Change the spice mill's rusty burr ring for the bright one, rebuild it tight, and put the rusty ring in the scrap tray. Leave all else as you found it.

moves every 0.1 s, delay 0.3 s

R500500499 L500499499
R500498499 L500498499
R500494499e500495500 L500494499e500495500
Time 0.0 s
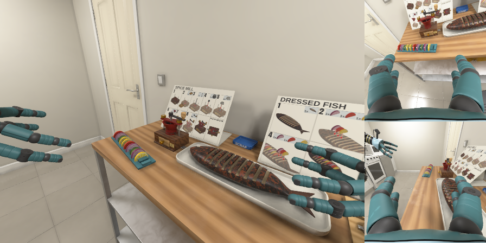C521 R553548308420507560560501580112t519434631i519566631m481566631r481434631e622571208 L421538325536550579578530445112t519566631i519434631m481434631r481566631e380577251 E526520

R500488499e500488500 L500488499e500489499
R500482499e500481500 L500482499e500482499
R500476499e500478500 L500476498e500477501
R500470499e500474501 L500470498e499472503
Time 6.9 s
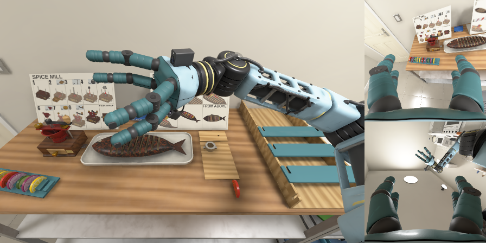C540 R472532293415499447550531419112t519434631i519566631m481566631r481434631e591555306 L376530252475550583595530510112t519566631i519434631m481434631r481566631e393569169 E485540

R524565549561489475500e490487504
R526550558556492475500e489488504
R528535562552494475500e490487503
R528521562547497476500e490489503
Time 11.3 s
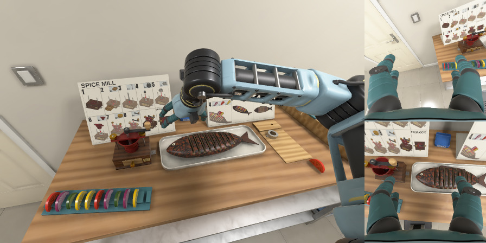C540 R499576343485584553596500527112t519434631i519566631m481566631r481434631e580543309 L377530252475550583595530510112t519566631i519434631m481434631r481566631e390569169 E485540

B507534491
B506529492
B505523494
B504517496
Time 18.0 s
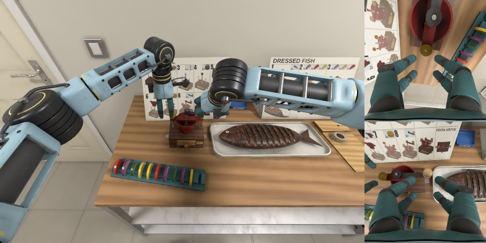C546 R522589347500584554600500500035t519474631i519526631m481526631r481474631e593547291 L481599357500600500517500401033t519525631i519475631m481475631r481525631e429555301 E500546

hold
hold
R500499498
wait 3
R501507504 L501501500500507500500
R502515509 L502504501500514500500
R503521513 L504506502500521500500
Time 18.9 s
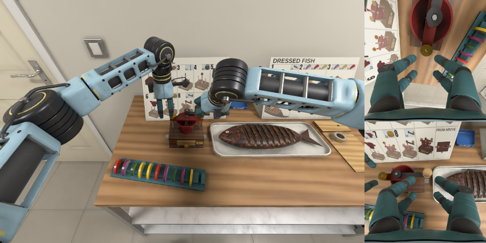C546 R522589347500584554600500501035t519474631i519526631m481526631r481474631e593547291 L481599357500600500517500401033t519525631i519475631m481475631r481525631e430555301 E500546

R504521514 L504507503500525500500
R503515509 L504508503500527500500
L503509502500525500500
L503511501500518500500
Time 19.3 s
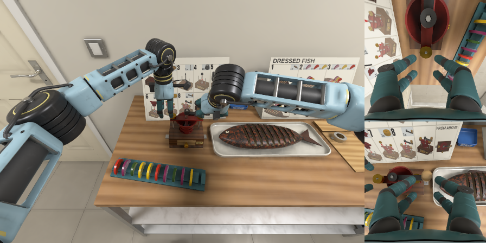C546 R522594351500584554600500500035t519474631i519526631m481526631r481474631e593549291 L482600358500600500500500400033t519525631i519475631m481475631r481525631e431556301 E500546

L501512500501510500500
L500509499
hold
hold
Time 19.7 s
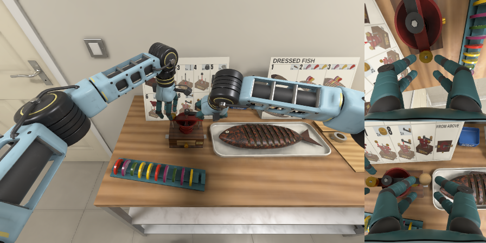C546 R523597352500584554600500500035t519474631i519526631m481526631r481474631e593551292 L483604359500600500472500404033t519525631i519475631m481475631r481525631e433557301 E500546

R500499499
hold
hold
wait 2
L499499498
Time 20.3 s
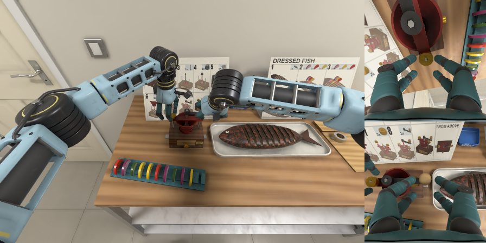C546 R523597352500584554600500500035t519474631i519526631m481526631r481474631e593551292 L483605359500600500472500404033t519525631i519475631m481475631r481525631e433558301 E500546

hold
hold
L499499498
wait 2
Rt500506500i500494500m500494500r500506500 L500499498t500494500i500505500m500505500r500495500
R499499499t500505499i500494499m500494499r500506499
Rt500517494i500475491m500475491r500525491 Lt500494500i500505500m500505500r500495500
Rt500505500i500495500m500495500r500505500 L499499498500499500500t500494500i500505500m500505500r500495500
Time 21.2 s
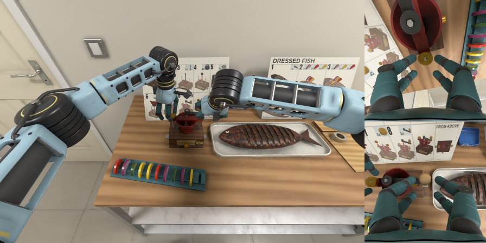C546 R523597352500584554600500500035t519475631i519526631m481526631r481474631e593551292 L483605359500600500472500404033t519525631i519475631m481475631r481525631e432558301 E500546

Rt500499501i500503501m500498501r500502501 Lt500499500i500502500m500505500r500495500
Rt500504499i500492498m500497500r500503500 Li500501500m500505500r500495500
Rt500519491i500468483m500473485r500527485 Lm500505500r500495500
Rt500531481i500454466m500458466r500542466 L500500499500499500500t500500499i500501499m500505500r500495500
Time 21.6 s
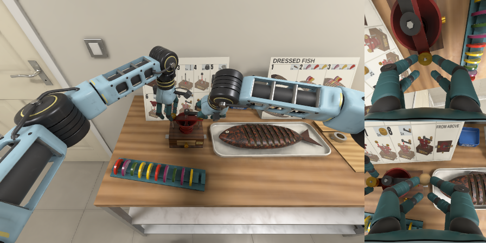C546 R523597353500584554600500500018t519483630i519517629m481510628r481490628e593551292 L483605359500600500472500404023t519519632i519480631m481481631r481519631e432557301 E500546

Rt500532479i500455463m500464467r500536467 Lm500505500r500495500
Rt500532480i500455464m500465469r500535469 Lm500505500r500495500
Rt500531482i500456465m500466471r500534471 L499499498500499499500m500505500r500495500
Rt500530483i500456466m500467472r500533472 Lm500505500r500495500
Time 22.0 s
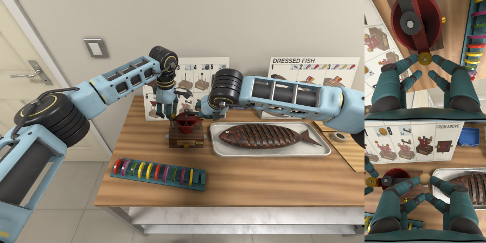C546 R523597353500584554600500500014t519485629i519515630m481505626r481495626e593551292 L483605359500600500473500404024t519520631i519480631m481487631r481513631e432557301 E500546

Rm500467473r500533473 L499499498500499500500
Rt500529483i500457467r500532473 L499500498500499500500t500485494i500523491m500520488r500480488
R500495499i500457468m500468474r500532474 Lt500471485i500541475m500537470r500463470
R500491499 L499499498500499500500t500464476i500550458m500544453r500456453
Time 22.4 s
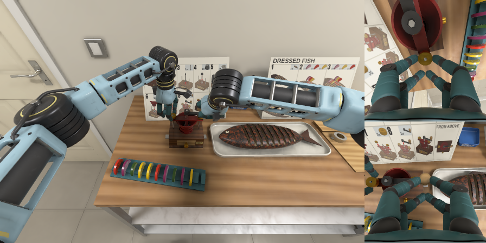C546 R523597353500584554600500500014t519485629i519515630m481505626r481495626e593551292 L483605358500600500474500403025t519520631i519479631m481493631r481507631e432558301 E500546

R500487499 Lt500465478i500549459m500543455r500457455
R499485498t500528484 L500499499500499500500i500549458
R499482498
R499480499 L499498499500498500500
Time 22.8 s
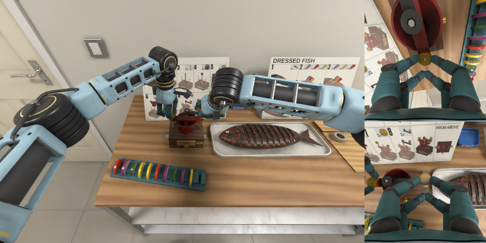C546 R523596353500584554600500500014t518485629i519515630m481505626r481495626e593550291 L483605358500600500475500403019t518517629i519482630m481495630r481504630e432558301 E500546

R500485499i500458469m500469475r500531475
L499499498500497500500
L499499498500493500500
L499499497500487500500
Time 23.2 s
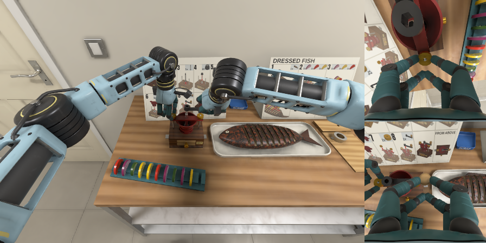C546 R523590353500584554600500501014t518485629i519515630m481505626r481495626e593548292 L483605358500600500476500403019t518517629i519482630m481496630r481504630e432558301 E500546

L499498496500482500500
L499499496500480500500
L499499495500479499500
L499499495500479499500
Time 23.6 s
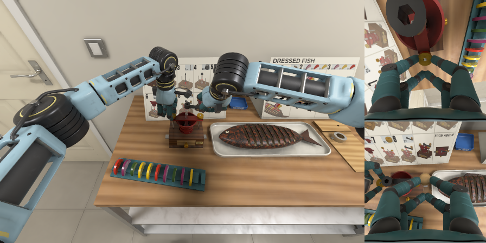C546 R523589353500584554600500500014t518485629i519515630m481505626r481495626e593547291 L483605358500600500482500402019t518517629i519482630m481496630r481504630e432558301 E500546

L499499495499479500500
L500498495499480500500
L500498495500480500500
L500499495500480500500
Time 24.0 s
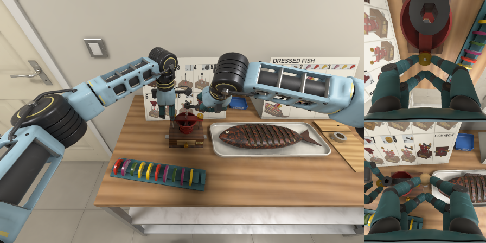C546 R523589353500584554600500500014t518485629i519515630m481505626r481495626e593547291 L483605357500600501509501400019t518517629i519482630m481496630r481504630e430558301 E500546

L500499496500480500500
L500499496500481500500
L500499497500487500500
L500499498500493499500
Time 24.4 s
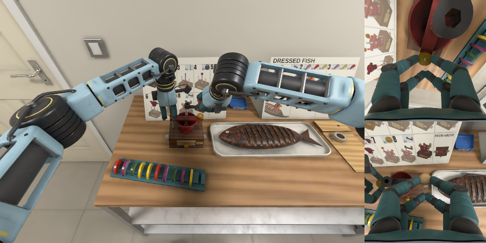C546 R523589352500584554600500500014t518485629i519515630m481505626r481495626e593547291 L483605356500600500529500404019t518517629i519482630m481496630r481504630e430558301 E500546

hold
hold
hold
hold
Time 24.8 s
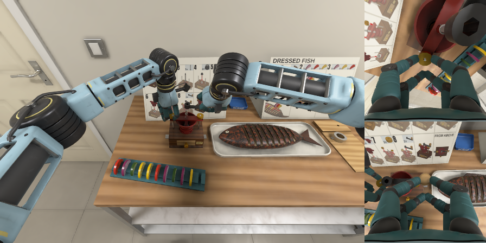C546 R523589353500584554600500500014t518485629i519515630m481505626r481495626e593547291 L484605355500600500545500411019t518517629i519482630m481496630r481504630e430559301 E500546

R499499489 Lt500481492i499531484m500527482r500473482
R498498476 L499498498t500501500i500501500m500499500r500499500
R497497458 Lt500502500i500498500m500498500r500502500
R497498445 L499498498t500503500i500496500m500496500r500504500
R496507444e508499494 L495492498500497500500t500505500i500495500m500490500r500511500
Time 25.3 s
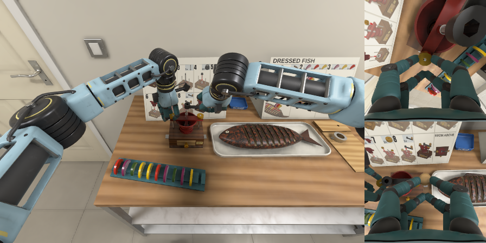C546 R523589352500584554600500500014t518485629i519515630m481505626r481495626e593547291 L484605355500600500546500411019t518517629i519482630m481495630r481505630e429559301 E500546

R497520451500501499500e505502497 L490486499499491500500t500506501i500495500m500487500r500514500
R497540466 L486484501498473498500t500503501i500498500
R498556480499502498500 L484486503498454496500t500498501i500502500m500493500
R498566488 L483487504497440495500
